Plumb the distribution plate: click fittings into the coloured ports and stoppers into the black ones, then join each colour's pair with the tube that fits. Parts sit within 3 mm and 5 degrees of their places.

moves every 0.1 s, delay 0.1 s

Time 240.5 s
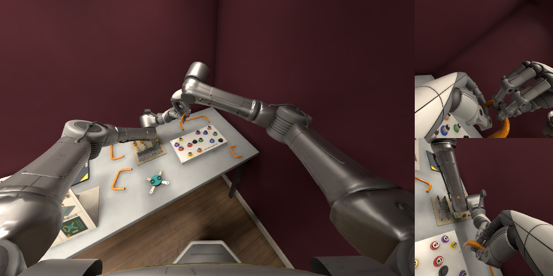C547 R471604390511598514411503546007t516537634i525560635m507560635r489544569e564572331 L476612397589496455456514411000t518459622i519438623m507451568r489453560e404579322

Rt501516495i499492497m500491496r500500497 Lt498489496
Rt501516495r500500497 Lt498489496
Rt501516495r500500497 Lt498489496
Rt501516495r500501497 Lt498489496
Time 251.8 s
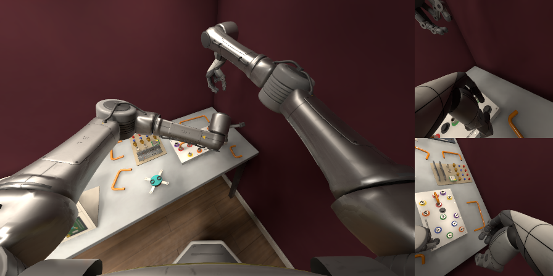C547 R517587419541590489423541548029t515528634i526573635m507574635r489544571e551544335 L526635378521598505515502401012t516469622i518429623m507453580r489456571e434567333

L542514473497492510500
L533521478498492509500
L523528485498493508500
L512528492498495506500
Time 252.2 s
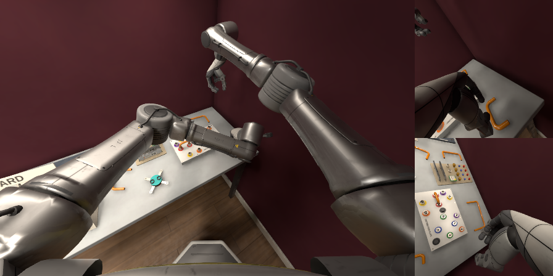C547 R517587419541590489423541548029t515528634i526573635m507574635r489544571e550544335 L543642367506600502528500404012t516469622i518429623m507453580r489456571e460571330

L504521496
R499499497 L500511499
L499503499500500500500e503500499
hold
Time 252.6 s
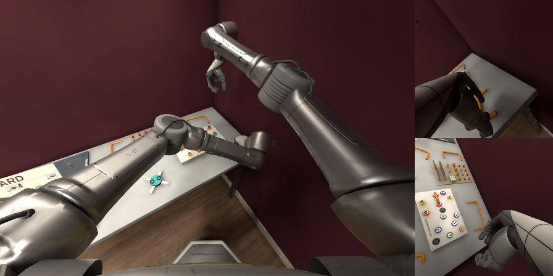C547 R517587419541590489423541548029t515528634i526573635m507574635r489544571e550544335 L546652365500600500532500405012t516469622i518429623m507453580r489456571e469577326

hold
hold
hold
R499499496 L498499500
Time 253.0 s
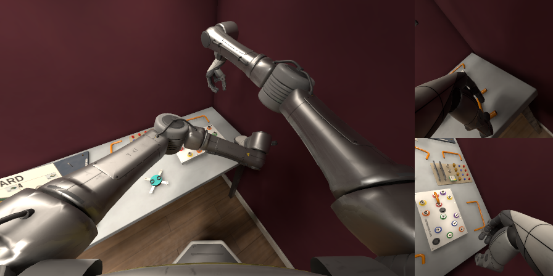C547 R517587419541590489423541548029t515528634i526573635m507574635r489544571e551544335 L546652365500600500532500405012t516469622i518429623m507453580r489456571e470576326

R498499495 L497499500
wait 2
L499499499
hold
L500502498
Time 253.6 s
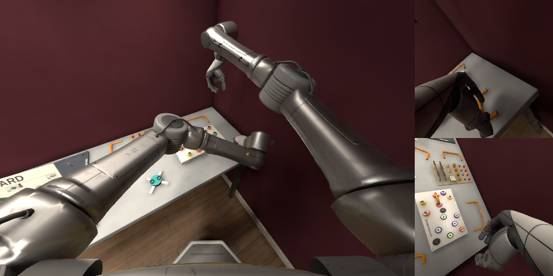C547 R517587418541590489423541548029t515528634i526573635m507574635r489544571e551544335 L546652366500600500532500405012t516469622i518429623m507453580r489456571e469576326

L502509496
L502515495
L501515497
L501513498
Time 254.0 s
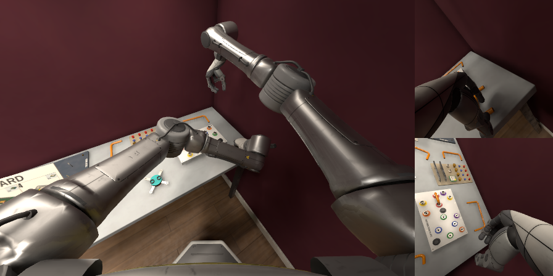C547 R516587418541590489423541548029t515528634i526573635m507574635r489544571e551544335 L546657365500600500532500405012t516469622i518429623m507453580r489456571e470579325

L500511499
L499509499
L499506499
L499503499
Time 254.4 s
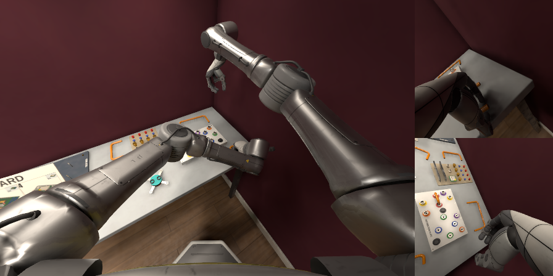C547 R516587418541590489423541548029t515528634i526573635m507574635r489544571e551544335 L547662365500600500532500405012t516469622i518429623m507453580r489456571e472582323

hold
Lt500499500i500500501
Lt501495500i501503501
Li501504501
Lt501495500i500505500
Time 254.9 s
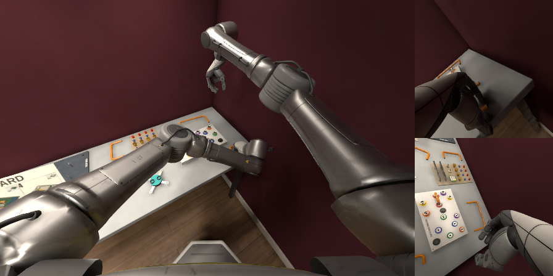C547 R517587419541590489423541548029t515528634i526573635m507574635r489544571e551544335 L547662365500600500532500405010t517468622i518430623m507453580r489456571e472583323

Lt501495500i500505500
Lt501495500i500505500
Lt501495500
Lt500499500i500501500
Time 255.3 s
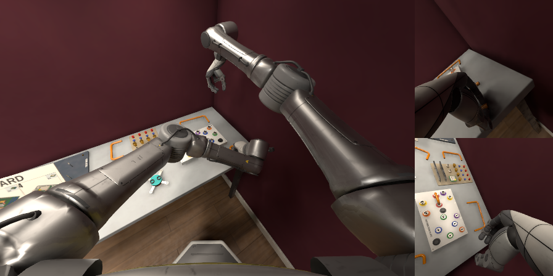C547 R516587418541590489423541548029t515528634i526573635m507574635r489544571e551544335 L547662365500600500532500405001t518461622i519436623m507453580r489456571e472583323

Lt500495498i501505498m500500499r500500499
Lt501490495i502510495m500500496r500500497
Lt501488495i502511494
Lt501489496i502510495m500500497r500500497
Lt501488496i502510496m500500497r500500497
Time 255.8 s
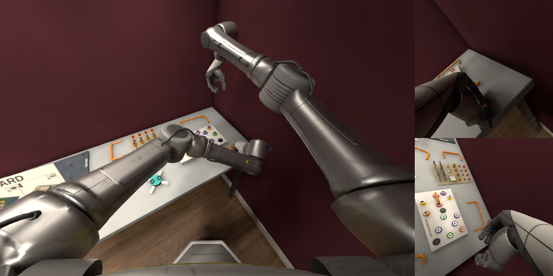C547 R516587418541590489423541548029t515528634i526573635m507574635r489544571e551544335 L547662365500600500532500405000t518459622i519438622m507453576r489456568e472583323

Lt501489496m500500497r500500497
Lt501489496m500500497r500499497
Lt501489496m500500497r500499497
L499494499t501489496m500500497r500499497
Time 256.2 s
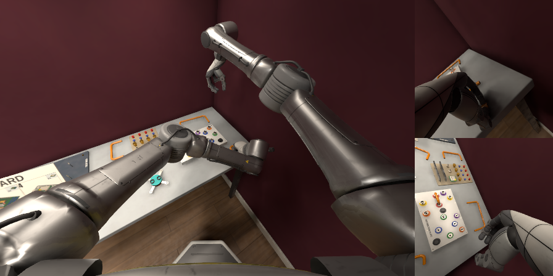C547 R517587418541590489423541548029t515528634i526573635m507574635r489544571e551544335 L547662365500600500532500405000t518459622i520438623m507453572r489455564e472583323

L499487499t501489496m500500497r500499497e499491504
L499480499501500501500t501489496i502511495m500499497e501486505
L499476500501501504500t501489496r500499498
L499473500501502507500t501489496
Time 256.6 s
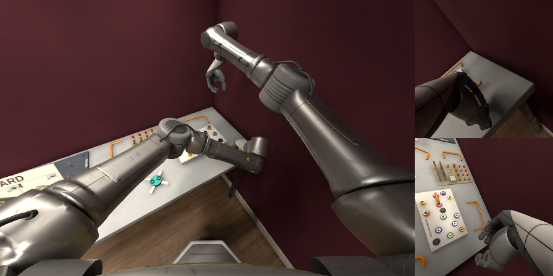C547 R516587418541590489423541548029t515528634i526573635m507574635r489544571e551544335 L547657364498600501532501405000t518459622i520438623m507452568r489454561e471579324

L499471501502503509500
L496468503503504512500
L492466507504505515500
L485470514504505517500e510477502
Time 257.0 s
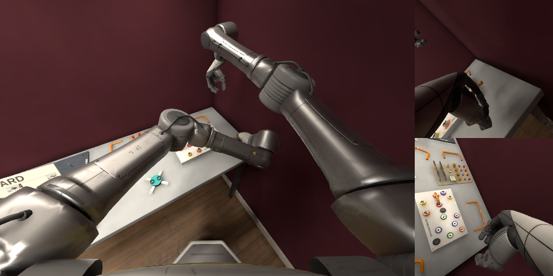C547 R516587418541590489423541548029t515528634i526573635m507574635r489544571e551544335 L544642367480598506525511404000t518459622i520438623m507452568r489454560e475569326

L477479520504505517500e505481503
L473486523504505517500e503485503
R498500497 L472487524504505517500
R492502495502498499500 L472487524504505517500
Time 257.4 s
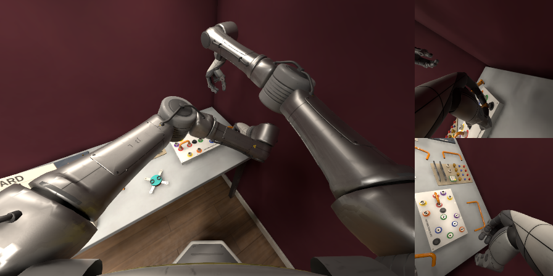C547 R516587418541590489423541548029t515528634i526573635m507574635r489544571e551544335 L533634377457589514513521403000t518459622i520438623m507452568r489454560e476561327

R483504492504496498500 L473487524505505517500
R472508490507494498500 L473488523505506517500
R463512488509492497500 L472488524504506517500
R460513487510491497500e494512500 L472488523504505517500
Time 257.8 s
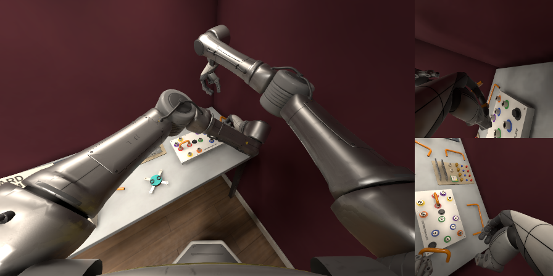C547 R508590417544590499421540546029t515528634i526573635m507574635r489544571e553548335 L522629387440577523500529404000t518459622i520438623m507452568r489454560e475558328

R461513488509491497500 L471488524505505517500
R470509491507493498500 L472488523505506516500e495494502
R478507492505495499500 L472488523504506516500e497495503
R489504495 L473489522504505516500
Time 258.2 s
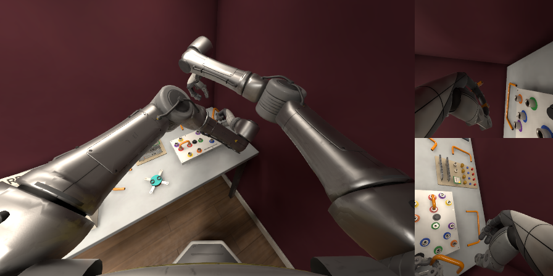C547 R494595413547587515417538541029t515528634i526573635m507574635r489544571e551553335 L510624399425558533485533407000t518459622i520438623m507452568r489454560e473556329

R496501497501499500500 L476490521504504515500
L480491516503504512500e489510503
L486494510502503508500e487515503
L491497505501501504500e491513501
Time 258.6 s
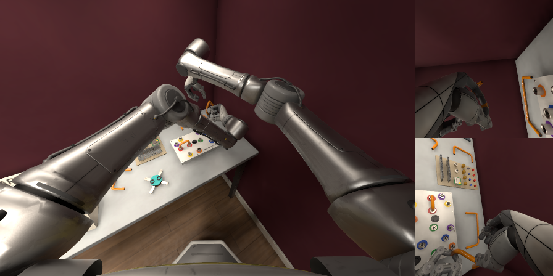C547 R491596413547587517417538541029t515528634i526573635m507574635r489544571e550554335 L500620407417540540473533410000t518459622i520438623m507452568r489454560e470555330

Le499508500
hold
L500499498501501500500
hold
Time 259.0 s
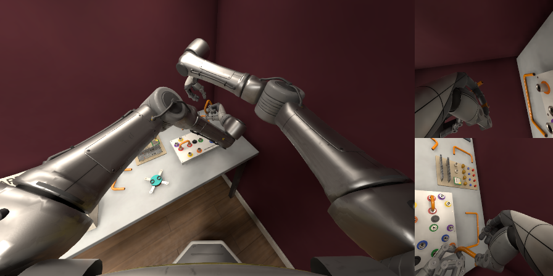C547 R491596413547587517417538541029t515528634i526573635m507574635r489544571e550554335 L499619409417538540471533410000t518459622i520438623m507452568r489454560e467557331

L499499499500500500500
hold
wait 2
R500499499 L500499498
R501499499 L501499498
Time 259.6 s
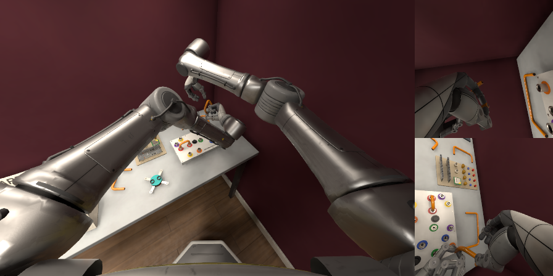C547 R492596413547587517417538541029t515528634i526573635m507574635r489544571e550554335 L499619409417538541471533410000t518459622i520438623m507452568r489454560e467557331

R501499499 L500499498
hold
hold
R502504502495499499500
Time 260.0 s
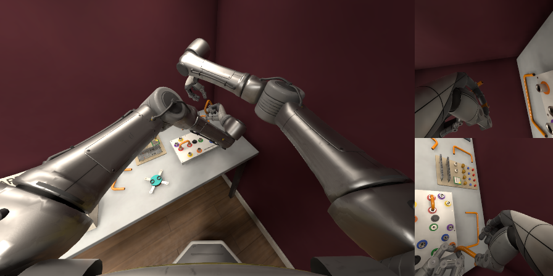C547 R492596413547587517417538541029t515528634i526573635m507574635r489544571e550554335 L499619408417538541471533410000t518459622i520438623m507452568r489454560e467557331

R504509505490498498500
R506513504493499499500
R508514502 Lt504489496i501511494
R511515501500500500500 Lt504489496
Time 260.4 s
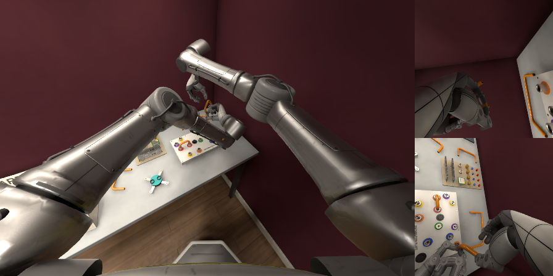C547 R494601415548587509417542536029t515528634i526573635m507574635r489544571e544553334 L499619408417538541471533410000t518459622i520438623m507452568r489454560e468557331

R510514500 Lt504489496
R507512499 Lt504489496i501511494
R505509499 Lt504489496
R503505499 Lt504489496
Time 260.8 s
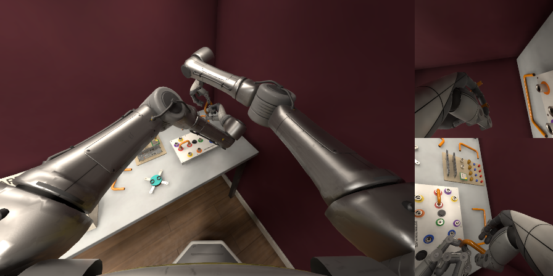C547 R497606416548587509417542535029t515528634i526573635m507574635r489544571e545556334 L499619408417538541471533410000t518459622i520438623m507452568r489454560e467557331

R502502498 Lt504489496
R501500498 Lt504489496
Lt504489496
Lt504489496
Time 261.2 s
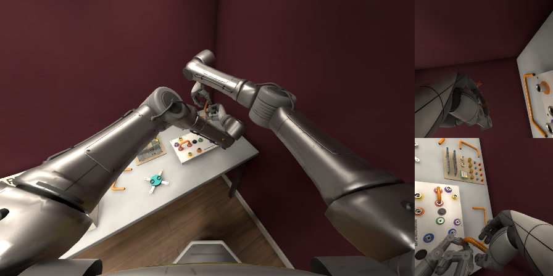C547 R498608416548587509417542535029t515528634i526573635m507574635r489544571e546557334 L499619408417538541471533410000t518459622i519438623m507452568r489454560e467557331

Rt500501500i500499500m500498500 Lt504489496
Rt501504500i500496500m500495500 Lt504489496
Rm500495500 Lt504489496
Rt501504500i500496500m500495500 Lt504489496
Rt500503500i500496500m500495500 Lt504489496
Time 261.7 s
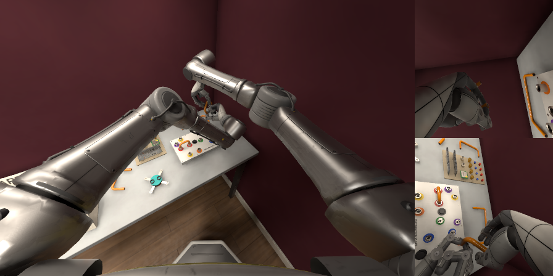C547 R498608416548587509417542535020t516532634i526569635m506568635r489544571e546557334 L499619408417538541471533410000t518459622i519438623m507452568r489454560e467557331

Rt500503500i500496500m500495500 Lt504489496
Rt500503500i500496500m500495499 Lt504489496
Rt500503500i500496500m500495499 Lt504489496
Rt500503500i500496500m500495500 Lt504489496
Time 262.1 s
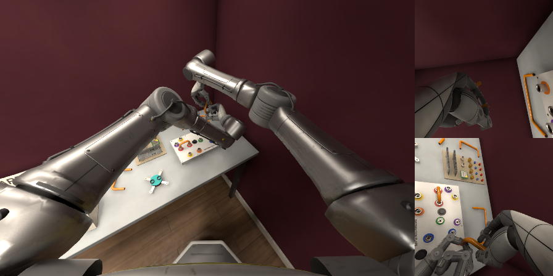C547 R498608416548587509417542535012t516535634i526565635m506563635r489544571e546557334 L499619408417538541471533410000t518459622i519438623m507452568r489454560e467557331

Rt500501500i500495500m500501500 Lt504489496
Rt500499500i500495500 Lt504489496
Rt500503499i499499499m500497499 Lt504489496
Rt501511497i499497498m500494498r500500498 Lt504489496
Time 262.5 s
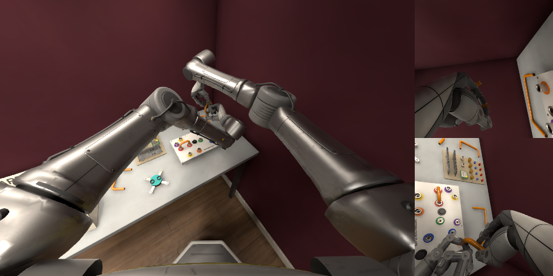C547 R498608416548587509417542535011t516534634i526561636m507562635r489544571e546557334 L499619408417538541471533410000t518459622i519438623m507452568r489454560e467557331

Rt502518495i498495498m500491497r500500497 Lt504489496
Rt502518494i498493497r500500497 Lt504489496
Rt501516495i498492497m499491496r500500497 Lt504489496
Rt501516495r500500497 Lt504489496
